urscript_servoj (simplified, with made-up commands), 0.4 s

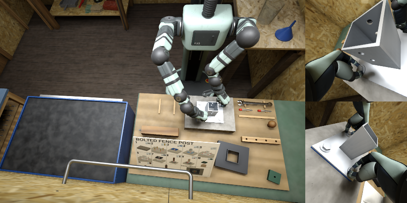R joints 112 8 37 74 1 -36 -82, 551 5 92, 0 0 -100, 6 100 0, 4, tips 16 27 104, 13 52 105, 5 37 59, -8 34 53. L joints 131 -10 37 114 58 -8 69, 457 125 92, 0 -1 -100, -60 -80 1, 4, tips 9 -27 104, 14 -52 104, 6 -37 58, -8 -34 52. Torso joints 707. Base. Camera 889 -161 1136, -38 -12 -92, -10 99 -9
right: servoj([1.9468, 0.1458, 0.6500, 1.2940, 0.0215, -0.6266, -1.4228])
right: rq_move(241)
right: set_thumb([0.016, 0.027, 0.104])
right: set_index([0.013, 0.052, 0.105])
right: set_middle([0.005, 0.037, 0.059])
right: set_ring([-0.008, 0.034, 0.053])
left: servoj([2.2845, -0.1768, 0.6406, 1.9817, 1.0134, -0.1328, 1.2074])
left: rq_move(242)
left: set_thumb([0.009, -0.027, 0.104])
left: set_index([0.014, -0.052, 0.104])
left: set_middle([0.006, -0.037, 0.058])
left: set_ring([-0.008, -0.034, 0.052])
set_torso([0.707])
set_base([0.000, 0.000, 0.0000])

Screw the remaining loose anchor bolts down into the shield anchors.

right: servoj([2.0061, 0.1949, 0.7134, 1.5345, 0.1991, -0.1745, -1.0450])
right: rq_move(255)
right: set_thumb([0.013, 0.043, 0.098])
right: set_index([0.016, 0.037, 0.099])
right: set_middle([0.005, 0.037, 0.055])
right: set_ring([-0.008, 0.034, 0.050])
left: servoj([2.3275, -0.0661, 0.5835, 2.1559, 0.8391, 0.2300, 0.8073])
left: rq_move(255)
left: set_thumb([0.015, -0.043, 0.099])
left: set_index([0.015, -0.039, 0.100])
left: set_middle([0.006, -0.037, 0.054])
left: set_ring([-0.008, -0.034, 0.049])
set_torso([0.708])
set_base([0.000, 0.000, 0.0001])
